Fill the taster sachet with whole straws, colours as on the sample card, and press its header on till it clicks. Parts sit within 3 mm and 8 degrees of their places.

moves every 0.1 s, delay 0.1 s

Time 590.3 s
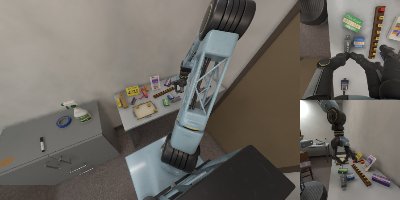C551 R567683433496600507457492590000t500488676i530595676m500509678r470595676e558526354

hold
R500501501500500500500
hold
hold
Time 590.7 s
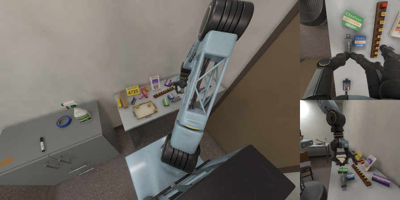C551 R568685433496600507458492590000t500488676i530595676m500509678r470595676e559527355

R499500500
R497502499
R496505499501500500500
R496509499
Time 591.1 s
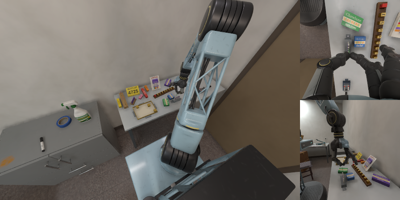C551 R567686433496600508458491590000t500488676i530595676m500509678r470595676e558527355

R497510499
R498509500
R500509500
R501510500
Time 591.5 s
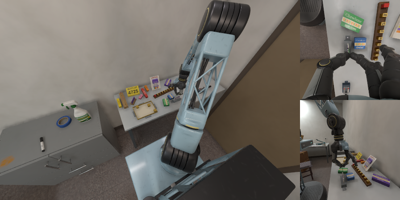C551 R566689433496600508458491590000t500488676i530595676m500509678r470595676e559529357

R501511501
R500512501
R500514500
R500518499
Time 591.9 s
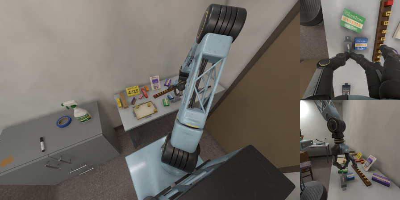C551 R566695433496600508458491590000t500488676i530595676m500509678r470595676e560531361

R500518499
R500515499
R500509499
hold
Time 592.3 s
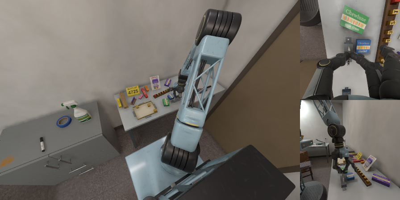C551 R566701433496600508458491590000t500488676i530595676m500509678r470595676e561535364

hold
R500500500
hold
Rt500505498m500492497
R500500500t500501499m500498499
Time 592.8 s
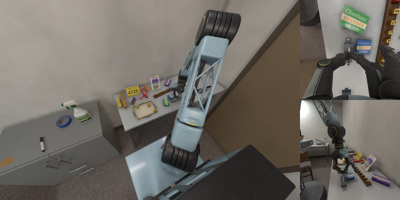C551 R566701433496600508458491590000t500488676i530595676m500509678r470595676e561535364

R500501500t500499500m500501500
hold
Rt500499500m500501500
R500497500t500499500
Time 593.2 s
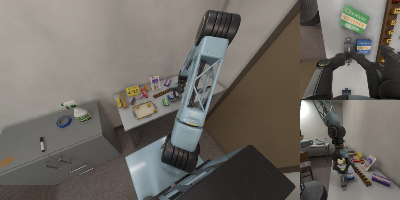C551 R566702433496600508458491590001t500487676i530595676m500511679r470595676e561535365

R500493500t500496500m500503500
R500487500t500492500i500511494m500508499r500511494
R498482500500499500500t500492500i500519489m500509499r500519489
R491479501500495500500t500495500i500520488m500507500r500520488
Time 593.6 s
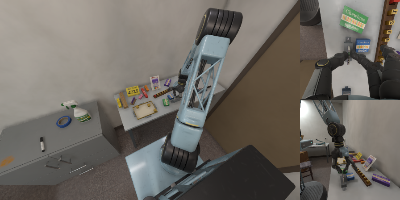C551 R566697433496600508457491590012t500481676i530603672m500516678r470603672e560532362

R482478502501491500500i500519488m500503500r500518488
R469480504501486500500t500499500i500513491r500513491
R458483505501482500500i500509493r500509493
R451487506502481500500r500505496
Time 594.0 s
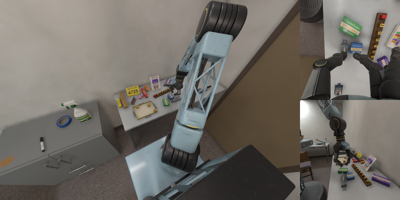C550 R554689435495599509441490580018t500478676i530623659m500519678r470623659e556528357

R451490506502481500500
R450492506502481500500i500502498r500503497
R450493507502481500500i500503497r500502498
R449495507502481500500
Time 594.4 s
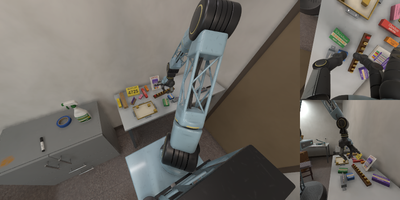C551 R534685437493599510422488561018t500478676i530622659m500519678r470623658e550527357

R449496507502481500500r500502498
R449497507502481500500i500504496
R449497507502481500500r500503497
R450498507502481500500
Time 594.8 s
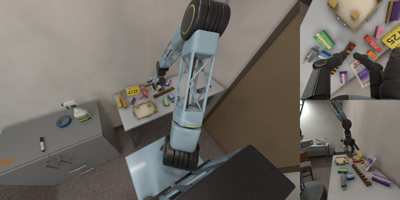C551 R513683440491599511408487537018t500478676i530622659m500519678r470623659e543528360

R450499507502481500500
R449500507502481501500
R449500507502481501500
R449501506502481500500
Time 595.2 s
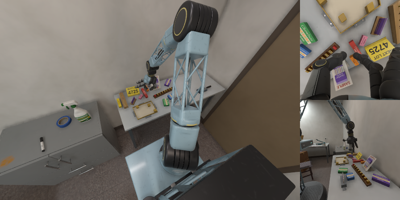C551 R491683443488599510401487510018t500478676i530622659m500519678r470622659e538531364

R450502507502481500500
R448502507502481500500
R450503507502481500500
R449504507502481500500
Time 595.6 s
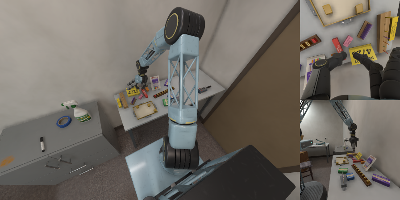C551 R470684445486599509402488483018t500478676i530622659m500519678r470622659e530537371

R449505507502481501500
R450505507502481501500
R450506507502481500500
R450507507502481500500
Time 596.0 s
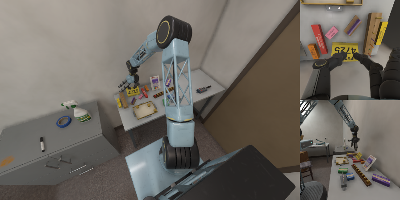C551 R449686448484598507411488456018t500478676i530622659m500519678r470622659e523545378

R450510507502482500500
R451512507503482501500
R453514506503481501500
R460516506502481500500
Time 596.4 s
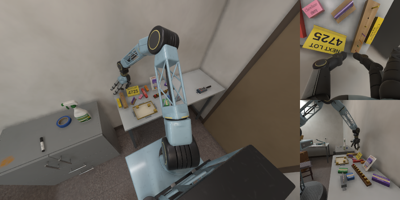C550 R429691450482598505426490434018t500478676i530622659m500519678r470622659e514556385

R468518505502482500500
R481517503502484501500
R491513501502488501500
R498506501501494501500
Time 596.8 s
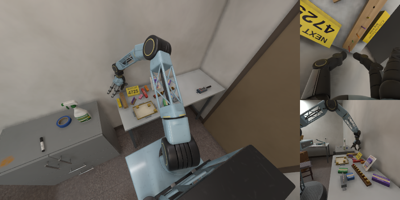C551 R420698452481598503443492419018t500478676i530622659m500519678r470622659e510566391

hold
hold
hold
hold
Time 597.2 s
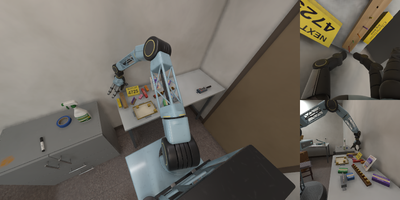C551 R420698452481598503444492418018t500478676i530622659m500519678r470622659e510566391

R500501500t500501500i500503498r500502498
R500506499t500504500m500497500
R500512499t500505500m500496500
R500514500t500505500m500496500r500503497
R500512501t500505500m500496500
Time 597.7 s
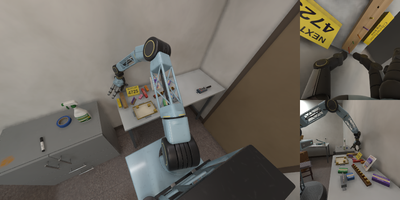C551 R420702451481598503444491418012t500481676i530624657m500517678r470621660e509568392

Rt500505500m500496500
Rt500505500m500496500
R500496499t500505500m500495500
R501492499t500505500m500495500
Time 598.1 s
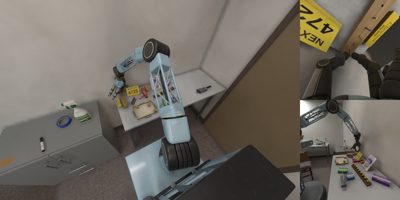C551 R420704452481598503444492418003t500487676i530625657m500513678r470621660e509569392

R500486500t500501500m500499500
R500482500t500503499i500499501m500496498r500503497
R500479500t500505497i500494506m500491496r500499500
R502478500t500507496i500493506m500488494r500495504
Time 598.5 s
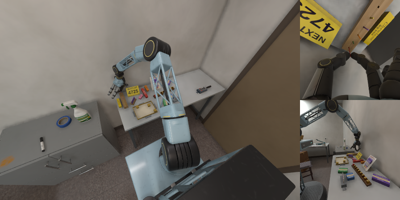C551 R420698452481598503444492418000t500488676i530624657m500511678r470620661e510565390

R508475499500504499500i500493506m500489495r500493505
R517472498500509499500t500507497i500492506m500489495r500494504
R531472495500515500500i500492506r500496503
R543477494500518500500i500492506
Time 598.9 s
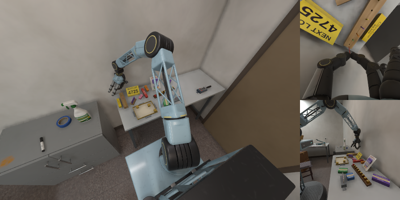C551 R424687451482598505437492423000t500489675i530615665m500510677r470607671e515555385

R549482494500519500500i500492505r500502499
R549485493500519500500i500492505
R551488493499519500500
R551490494499519500500i500493504
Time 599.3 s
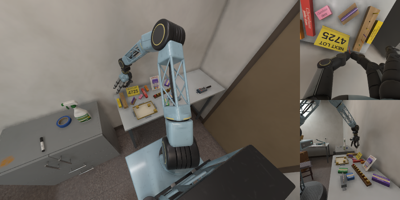C551 R444680449483598510418492443000t500489675i530606671m500510677r470608670e523541375

R552492494499519499500
R551492493500519499500
R551493493500519499500i500497501r500499500
R552494493500519500500
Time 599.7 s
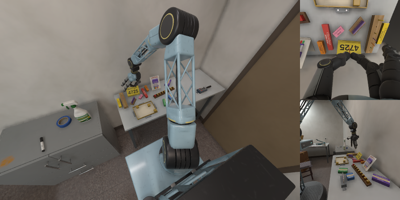C551 R466677446486598514406492467000t500489675i530600674m500510677r470608670e529532365

R551496493499519500500i500497501r500499501
R552496493499519499500i500496502r500495503
R551497493500519499500
R552498493500519499500r500498501
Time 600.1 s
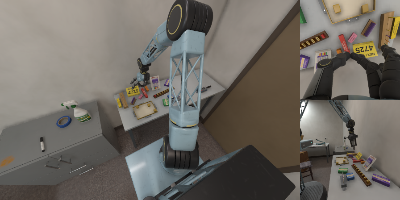C551 R487675444491598517401492494000t500489675i530596676m500510677r470605672e534526358

R552498493500519499500r500499501
R552499494499519499500r500499501
R551500493499519500500r500499500
R551500494500519500500r500503498
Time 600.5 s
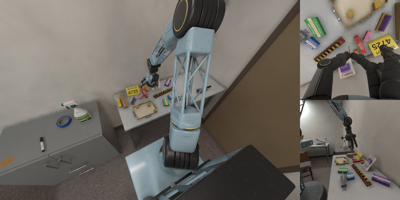C550 R509674441496598519403492521000t500489675i530595677m500510677r470603673e538522352

R552501493500519499500r500503498
R551502493500519499500r500499500
R551503494500519499500r500498501
R552504494500519500500
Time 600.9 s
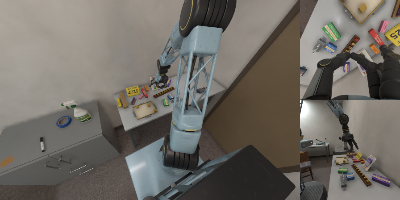C551 R530675438501598519412492547000t500489675i530595677m500510677r470603673e541520349

R551505494500519500500r500497501
R551507493500519499500
R550509493500519499500
R547512494500519500500r500496502
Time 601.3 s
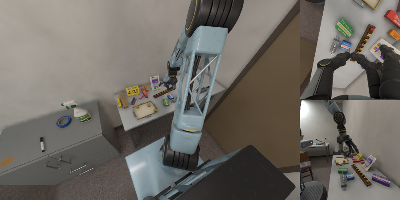C551 R551677436506598518428491569000t500489675i530595677m500510677r470600674e545521349

R541515496500519500500r500495502
R532516496499519499500
R519515498499516499500
R509512499500512499500
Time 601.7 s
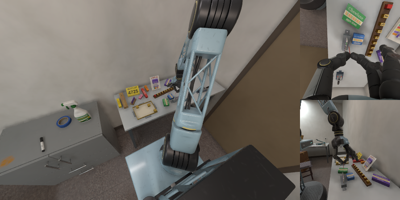C551 R567683434510598515449492586000t500489675i530595677m500510677r470595676e546524354

R503508499500507499500
hold
hold
hold
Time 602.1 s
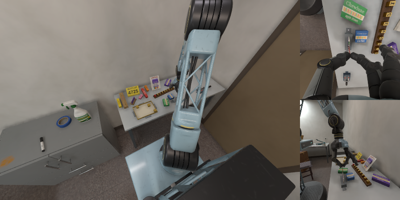C551 R569686434512598514457492590000t500489675i530595677m500510677r470594676e545525356

R499506500
R499512500
R500515500
R501513501
